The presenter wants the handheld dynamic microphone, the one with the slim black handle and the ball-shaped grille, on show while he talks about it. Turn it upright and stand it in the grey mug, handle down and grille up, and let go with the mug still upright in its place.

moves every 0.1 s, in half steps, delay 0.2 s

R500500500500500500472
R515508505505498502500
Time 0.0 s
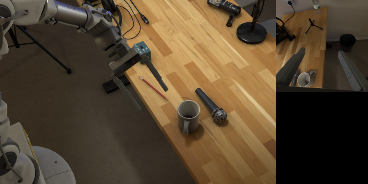C552 R496709401553564445416531455080e421612386

R538520516514496508500
R563536526522494513500
R581548534528490517500
R592554541533488520500
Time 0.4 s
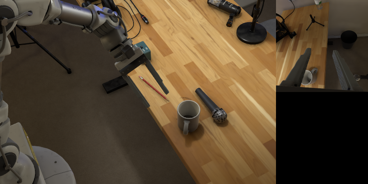C552 R501711403551569450416531456052e423612386

R593554542536488521500
R588554542536488521500
R584556543536488521500
R580560543537488518500
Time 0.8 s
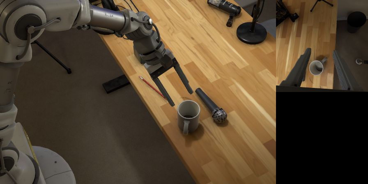C552 R519722411543585470415528456052e435617387

R576562544537488518500
R569562543537488520500
R563566543536488521500
R552570543536488521500
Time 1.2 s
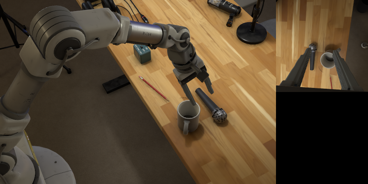C552 R535734420532595495414526456052e453627383

R544572543535488519500
R535574542537488518500
R527580543537488520500
R516574539533488520500
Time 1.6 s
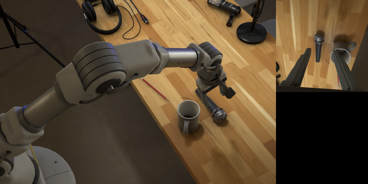C552 R546748428517597520414524456052e471643374

R507562530527492516500
R499538520518494508500
R499518509
hold
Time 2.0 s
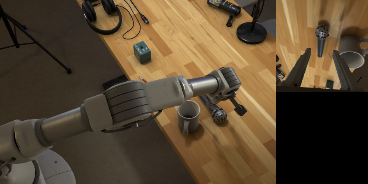C552 R549762435503592540414523455052e484664367

hold
R500504500
R505526507
R508554516501500502500
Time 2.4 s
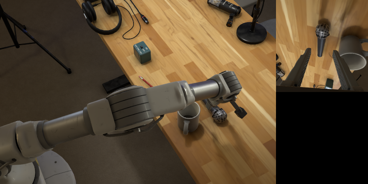C552 R549764435502591542414523454052e485667365

R508574527
R504578535
R501580538
R501578538
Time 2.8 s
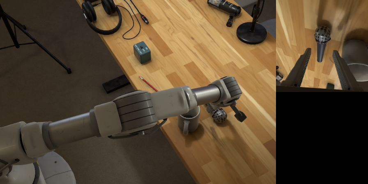C552 R550777440501591542414523454052e487679371

R502560527
R502536516
R503514507
hold
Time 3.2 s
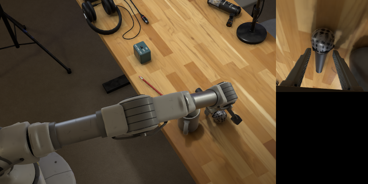C552 R550789446501591542414523454052e487691377

R500500500
R497500499500502500460
R500500500500502500460
R500500500500500500460
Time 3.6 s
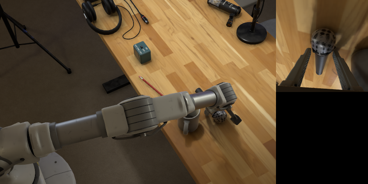C552 R550790446502591542414523454051e487691377

R500500500500500500490
R500500500500500500490
R500500500500500500490
hold
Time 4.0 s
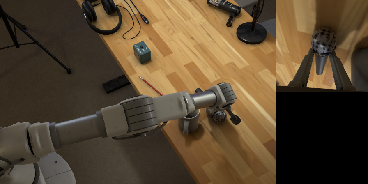C552 R550790446502591542414523455036e487691377

hold
hold
hold
R501478497496498495500
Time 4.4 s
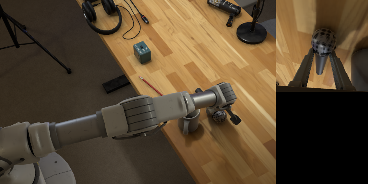C552 R550790446502591542414523455036e487691377

R501454497490494491500
R500430496484490485500
R497422493475488479500
R496420489472488476500
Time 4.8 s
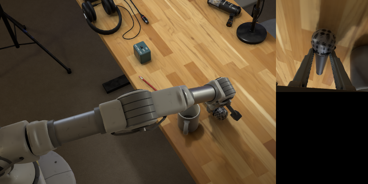C552 R550784446505592538416524452036e487686378

R492422490472486476500
R491428488472486476500
R489430487472486476500
R487434488472486476500
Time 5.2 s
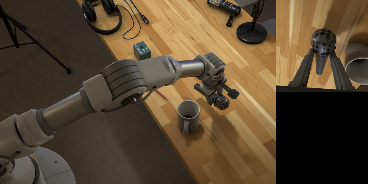C552 R549769444518596521426527439036e481666384

R484436487470486477500
R484442485470486477500
R482444485472486476500
R479450484472486476500
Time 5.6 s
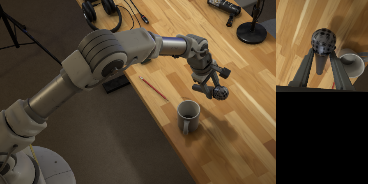C552 R547756441533594504437525427036e471651392

R477454485471486474500
R475460484471486474500
R473464484472488476500
R472470483470488477500
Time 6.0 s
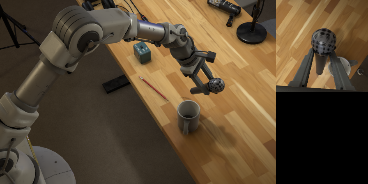C552 R542746438549587491449520416036e458641401

R473476484470486477500
R470484483472486476500
R470488483472488476500
R474494486477490479500
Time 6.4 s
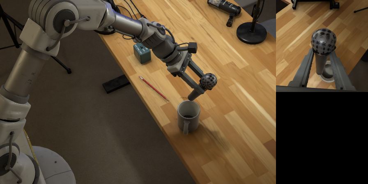C552 R537740434564574480460510409036e445637410

R479496491482492485500
R489498493490496491500
hold
hold
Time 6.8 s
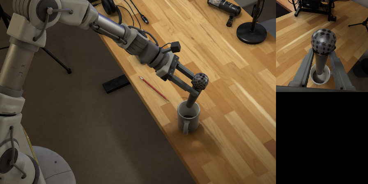C552 R532739432575562475467501405036e434638419

hold
R498530501498500501500
R498564501
R498590501
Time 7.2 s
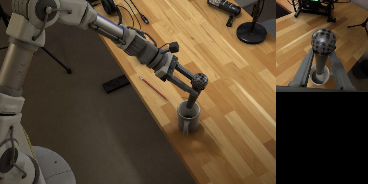C552 R532739432575561475467501405036e433638420

R498594501500498500500
R498582501
R498564501
R498540501
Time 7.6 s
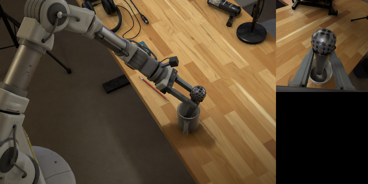C552 R532758432575561474468500405036e435650427

R498524501
R500510500
hold
hold
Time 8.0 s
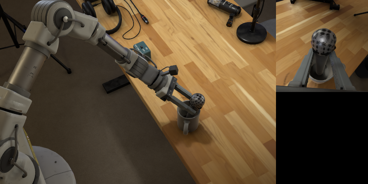C552 R531766432575561474468500405036e436658431

R500500500499500498518
hold
hold
hold
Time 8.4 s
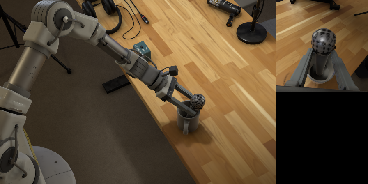C552 R532766432576560474468500405050e436658431

R496498501500500500526
R482486504
R466468511
R451448518
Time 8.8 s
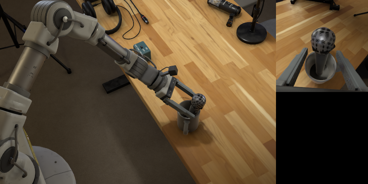C552 R531765432576560474468500405076e436658432

R442436522
R439428520
R443426519
R451430516
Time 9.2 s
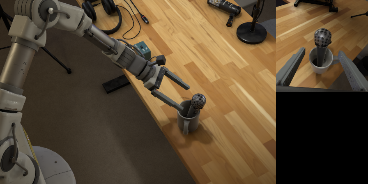C552 R521754436576560475468500405080e429649429

R461442515
R477464506
hold
hold
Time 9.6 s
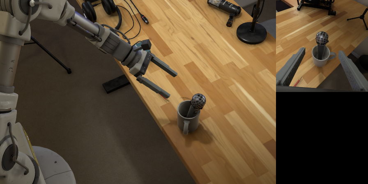C552 R511740439576560475468500405080e421635422

hold
hold
hold
hold
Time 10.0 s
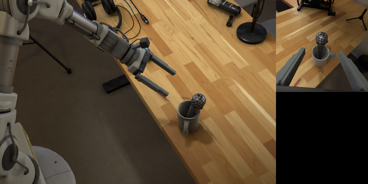C552 R511740439576560474468500405080e421635422

hold
hold
hold
hold
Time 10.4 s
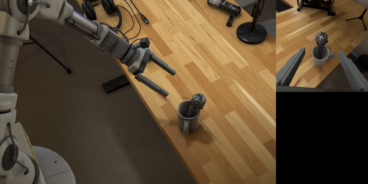C552 R511740439576560474468500405080e421635422

hold
hold
hold
hold
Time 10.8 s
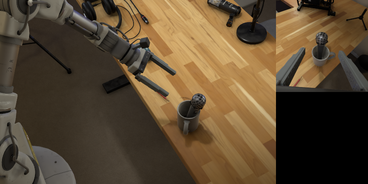C552 R511740439576560474468500405080e421635422

hold
hold
hold
hold
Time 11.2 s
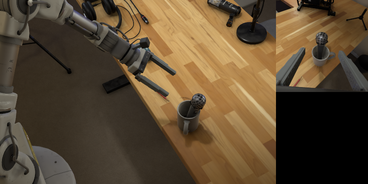C552 R511740439576560474468500405080e421635422

done
